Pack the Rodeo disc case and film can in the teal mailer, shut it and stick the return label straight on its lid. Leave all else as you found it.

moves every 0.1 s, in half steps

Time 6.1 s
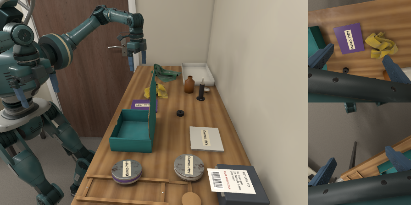C530 R396578398500600501543499590110e352534338 L474581486501600500543499590110e423524541

hold
B500497505
B501490517
B503482533
B505477544
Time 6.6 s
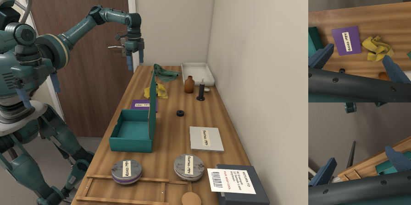C530 R398578398500600501537499593110e357534335 L470581490501600500536500593110e417524542

B505475547
B504477542
B503482532
B501491517
hold
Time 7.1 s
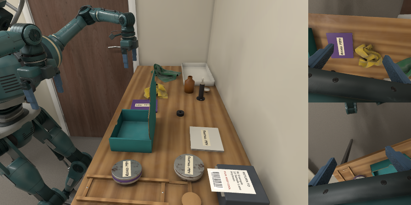C530 R403578397500600501526499597110e371534329 L463581497501600500525499597110e403524542

hold
hold
hold
hold
hold
hold
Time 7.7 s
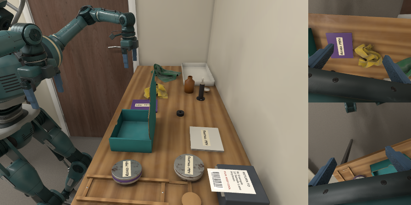C530 R403578397500600501526499597110e371534330 L463581497501600500525500597110e403524542

L501500502502500499500
L502500504504500498500
L501502506507500497500
L500502511510498493500
L502502514512498493500
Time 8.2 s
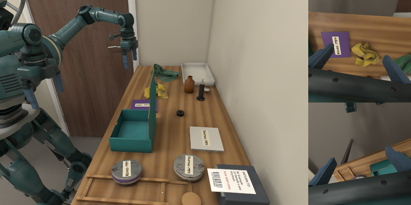C530 R403578397500600501526499597110e371534330 L464581499504600507524492597110e402523542

L504502520516498491500
L505502522519500488500
L508500523522500486500
L509496527525498483500
L508492529526498480500
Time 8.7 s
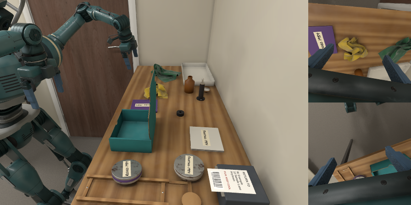C530 R403578397500600501526499597110e371534330 L466581506517595527521470593110e401520541

L509488531527500477500e491490499
L513484529530502474500
L514480529531502471500
L514474527530504470500
L515466524529508466500
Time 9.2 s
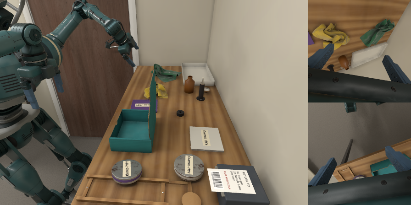C530 R403578397500600501526499597110e371534330 L469575514541576551511441580110e398516540

L519460518527510462500
L521450513525514461500e476480499
L522442506522522460500e467480505
L524432501519530459500e460482513
L524422494519536459500e452488520
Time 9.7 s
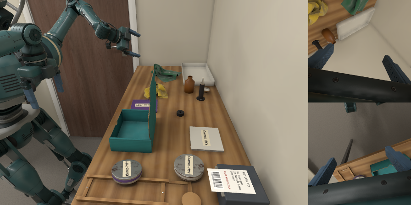C530 R403578397500600501526499597110e371534329 L475559516575541551499423564110e390511541

L522414486519544464500e444496531
L517414480522550469500e439506539
L512420477524552475500e440518547
L507432480528552479500e444532552
L505444487532550482500e447546555
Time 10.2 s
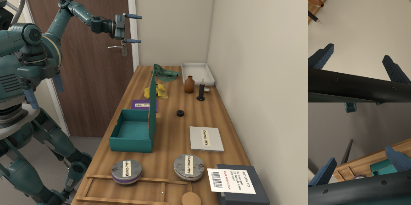C530 R403578397500600501526499597110e371534329 L478538511598511514504410544110e373514553

L501454493534546483500e456558554
L497460493538544482500e464566552
L491464484541542478500e473572549
L487470475545542472500e484574539
L481478465548542469500e491576534
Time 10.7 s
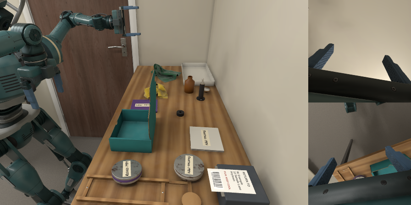C530 R403578397500600501526499597110e371534329 L476528506596493474494400505110e364532566

L474482455548542464500e501576528
L467486442548544460500e511574521
L460494432551544456500e520572516
L454500424551544452500
L448504418551544446500
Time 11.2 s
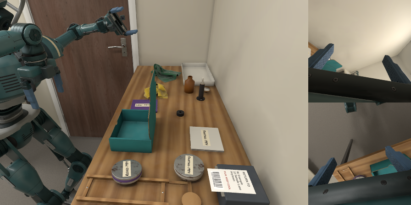C530 R403578397500600501526499597110e371534329 L466526488570481431449419470110e368551571

L440512415551544441500
L434518413550544439500
L428524413550544435500
L425532417550546433500
Re500500500 L426538423547548432500e559516479
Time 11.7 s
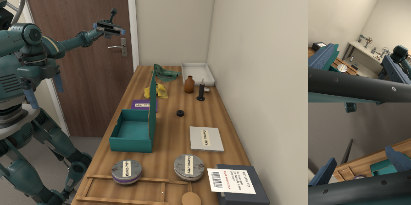C530 R403578397500600501526499597110e371534330 L447533465525493403405480477110e382563568

L428546433544548431500e557504476
Re500500500 L423554437547550426500e556494474
L432560453544550431500e551488472
Re498498501 L443558468542548434500e548480471
L452560479541548437500e544474470
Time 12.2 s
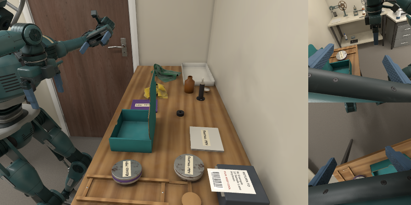C530 R403578397500600501526499597110e371533330 L429549452486531406414543527110e396561561

L459560489542548441500e541470469
L470558500541548443500e537464469
L481552510539546449500e529462472
L489546520539544453500e523456473
L496540526540542457500e519456474
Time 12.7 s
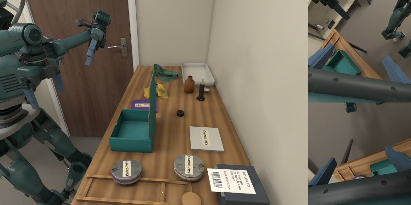C530 R403578397500600501526499597110e370533330 L423563454477573436465555576110e405551553

L502532530538538462500e515456474
L508524534537536465500e511458476
L509516537535532470500e508460477
L511510537535528474500e505462481
L512506534532526478500e503466481
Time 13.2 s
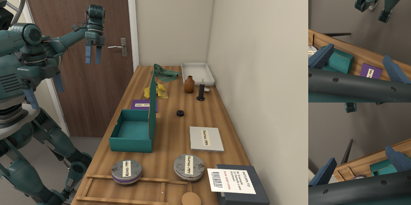C530 R403578397500600501526499597110e370533330 L425568464487595472505529595110e408539547

L513502531529522481500e499466483
L513498531526518485500e498472486
L512494528522516486500e497476488
L510494524519512490500e498478490
L509494520516508491500e498482490
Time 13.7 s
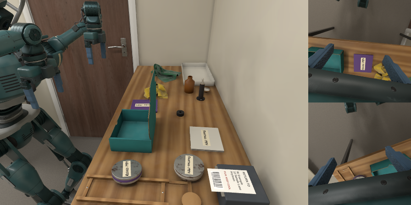C530 R403578397500600501526499597110e370533330 L428567471497600495523506597110e407532543

L504494515513508494500e498488494
L502496510509506496500e498492496
L502498504
hold
hold
B502499501
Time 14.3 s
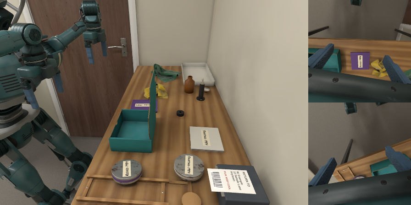C530 R403578397500600501526499597110e370533330 L429566473500600500526500597110e407530542

B509494509
B521487521
B533479533
B541475540
B543474542
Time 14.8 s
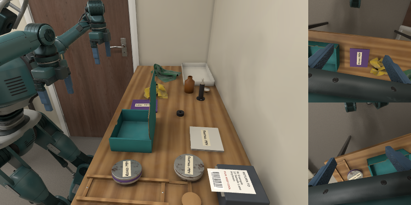C530 R417578393500600501517499599110e391533323 L437566471500600500517500599110e408530538

B539476538
B531480531
B519488519
hold
hold
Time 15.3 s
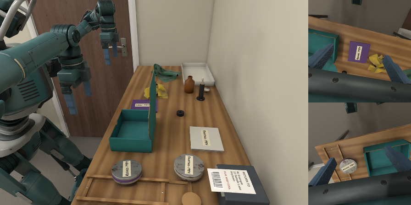C530 R434579390499600501507499600110e415533317 L446566469500600500508500600110e411530533

hold
hold
hold
hold
hold
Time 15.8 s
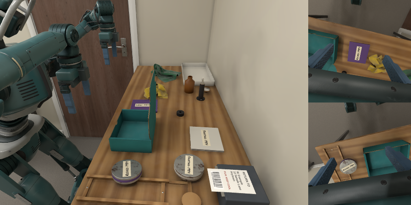C530 R433578390500600501508499600110e414533318 L445566470500600500508500600110e410530534

R513512520500500500470 L510516509500500500460
R529524542 L520534517500498500460
R544536562498498501500 L531552528500498500460
R550544572496498500500 L538560534500498500460
R553548579497498499500 L539564535500498500460
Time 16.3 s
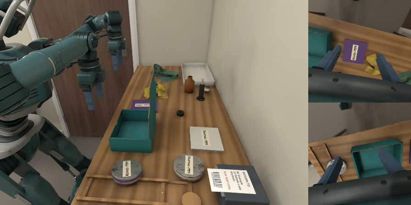C530 R443587405499600499506501600080e423535330 L452578476500600500506500600075e411536537

R554546581497498499500e541514585 L539564535499498498460
R555546579497498499500e535516587 L541564535499498498460e498524512
R555546579497498499500e531524589 L540564533500498500460
R556548580e526530591 L538564534500498500460
R556548580499498498500e519530594 L539566535500498500460
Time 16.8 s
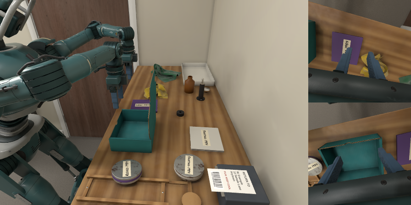C530 R458600427499600496505504600080e433542355 L463597486499600500504500600030e411544539

R553546578499496498500 L538562534500498500465
R550544572 L537558530499498498500
R540534557499498498500 L528546525501498497500
R525522539 L518530516
R514510518500500500500 L509512507
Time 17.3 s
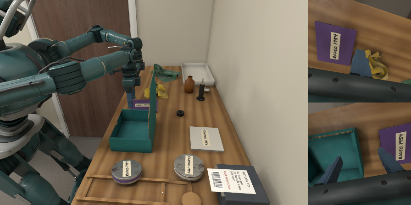C530 R468609442500600495503505600080e434549377 L471609492500600500503500600000e413549540

R506502504500500500500
R500500500
hold
L500502500
R502510499e500508500 L500510500e500506500
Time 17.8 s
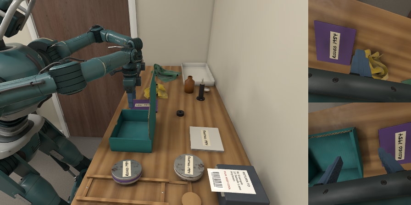C530 R468609442500600495503505600080e434550378 L471609492500600500503500600000e413549540

R500526500e500524500 L500526500e500522500
R500542500e500538500 L500542500e500536500
R500550500e500544500 L500550500e500544500
R500548500e500546500 L500546500e500544500
R500542500e500544500 L499542498e500544500
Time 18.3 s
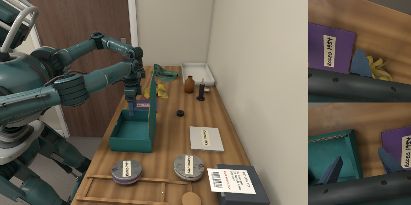C530 R468622442500600495503505600080e434560378 L471621492500600500503500600000e413559540

R500530500e500538500 L500532500e500540500
R500516500e498522501 L500516500e498524501
hold
hold
R500500500
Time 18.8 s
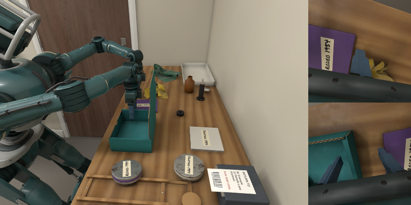C530 R468625442500600495503505600080e434565378 L471624492500600500503500600000e413564539

hold
R502502499500500500505
R513508501 L513508499500498500500
R529514503 L527516497
R532522504 L530524498498498501500
R525526502 L522526499
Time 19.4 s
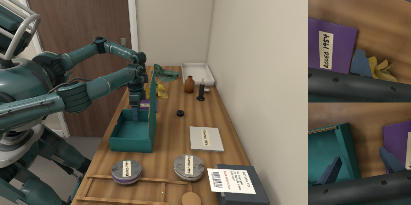C530 R473627442500600495503505600085e434568382 L475627492500600500502500600000e416565537

R514526503 L512526497
R505524502 L506524498
R501516502 L500516500
hold
hold
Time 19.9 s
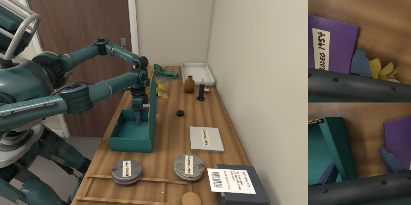C530 R475632443500600495503505600085e434571384 L477632492500600500502500600000e417567536

L499500498
hold
R501500502 L501500497
R501500506 L499500494
R500502511 L501500491
R500502511 L500500489
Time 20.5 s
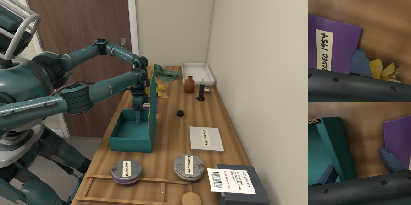C530 R475632444500600495503505600084e433571385 L477632491500600500501500600000e418567536

R498502512 L499500487
hold
R498502510
R498502510503500501500
hold
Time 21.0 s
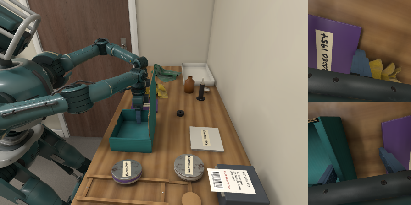C530 R476632444500600494503506600083e433571386 L477632491500600501501499600000e418567536

hold
hold
R496478510 L500476489
R496450510 L500450489
R497426512 L500424489
R493416514 L499416487
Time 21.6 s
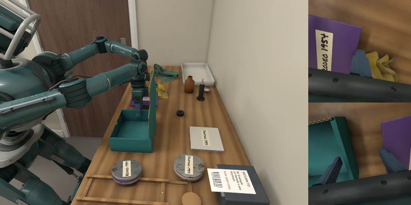C530 R476621444500600493503507600083e432567386 L477621491500600501501499600000e417564536

R481428495503504501500 L492428466498506501500
R468450470504508500496 L485450439498510501500e513470479
R469474448504506500500 L483472414496510500500
R478492433504504500496 L486490402
R485500430 L491500397496504500500
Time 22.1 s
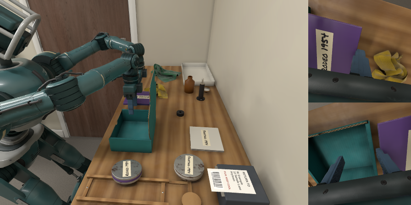C530 R470612429500600493509507599071e434558370 L474612474500600502506498600000e422558529

R492500425504500500496 L495502396
R494500424 L493500392e541484439
R496500424504500500497 L494500394e538484436
R494500424 L494500394e536488432
R494500424504500500496 L494500394e535492429
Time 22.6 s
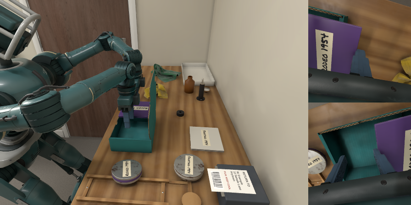C530 R469613406500600493509507599055e432558346 L473612448500600502507498600000e432554513

R494500424 L494500394e532496428
R495500426504498500496 L494500400e527496430
R496500445 L494500420
R496500465 L496500445
R496500486 L497500467
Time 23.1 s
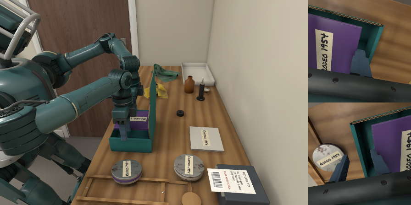C530 R468613388500600494509506599049e426559330 L472613430500600502507498600000e439553497

hold
hold
hold
R499520509 L498520490496500500500
R501544508503498503500 L498544490
R502558510 L500558489496500500500
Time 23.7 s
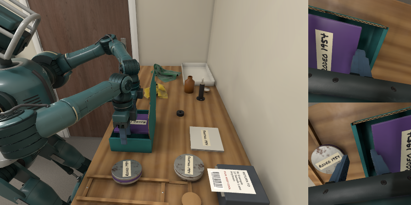C530 R468618388499600493508507599049e426561329 L471618430500600501507499600000e440555496

R502560510e504520500 L498558490
R502550510504498500500e505520502 L498548490496500500500
R502536510e505520502 L501536491
R502526510e503512501 L501528491496500500500
R501520508 L501520491
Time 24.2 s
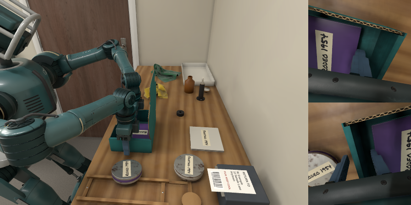C530 R469630388499600494508506599049e427566329 L472630430499600501506499600000e441561496

R499512509 L501510491
R499504509
L498500490
hold
L499500492
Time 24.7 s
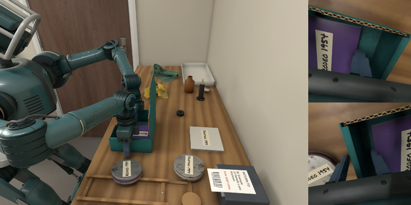C530 R469632388499600494508506600049e427567329 L472631430500600501506499600000e441562496

R501500502 L499500498
R499498494504500498500 L500496504
R499480494 L500476504
R498456496 L500450504499500498500
R498432501 L499424503e488458503
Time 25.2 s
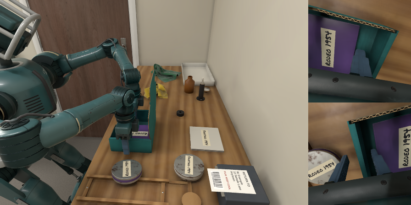C530 R469625387500600495508505600050e426565327 L472624431500600499506501600000e440560498

R498418496498500501540 L502410504500498500530
R501426478496504500540 L501418513496490506500
R505446455491510499540 L502436525493480509500
R508474431487516501540 L503454533491474510500
R510502415485520500538 L501466539488472514500
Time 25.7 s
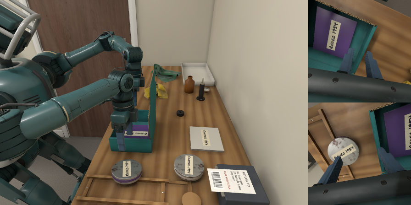C530 R470611375499599488517512598085e423557325 L472605436494600493490507599030e436552503

R508526418487518499500 L502472540488470514500
R505538435489512500500 L504472540488468514500
R501538461494506501500 L503472538488468514500
R500532485497502499500 L504472540488470514500
R501518497 L504472540488470514500e479498533
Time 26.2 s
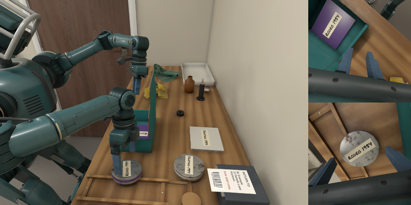C530 R471620363498598482524518595110e420561319 L473597447486597478460515590030e432553514

R500506500e502496504 L505474537490472513500
L504480529491476510500
L502484519494484507500
L500492511497492503500
hold
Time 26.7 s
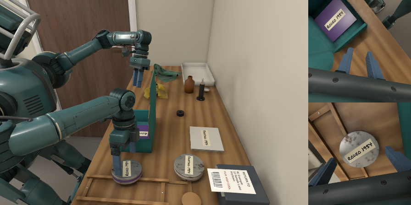C530 R471620363498598481524518595110e420560319 L474593453483594470445517582030e428553520

hold
hold
R500514496498502501500 L508498499497492503500
R499526494 L517494499493482509500
R499532494498500501500 L524490501492476512500
R499530494 L524488501489474511500
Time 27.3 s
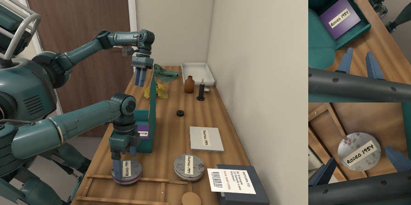C530 R471625362498598480525520595110e420562319 L477592453482592464435516574030e429554519

R499526494 L524488501489472511500
R500522496 L527490502490472513500
R501514497 L526490500490474513500
R500504500500500500478 L526488500490474513500
L527488502489472511500
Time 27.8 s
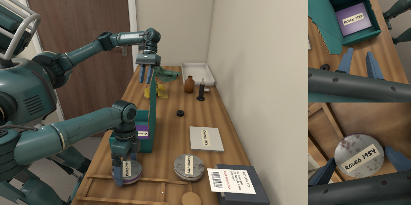C530 R471629361498598480525520595108e420565318 L484589454483585451416514553030e430556518

L527488502488472512500
L527488502488472514500
L527488502490472513500
L527488502489472511500
L527488502489474511500
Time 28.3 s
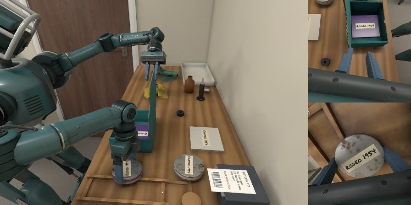C530 R471629361498598480525520595098e420565318 L491585454488577438404507527030e431557518

L529492501490474513500e500496496
L526496495490474513500e501498497
L516506487492482508500
L507516480497492503500
L503514486
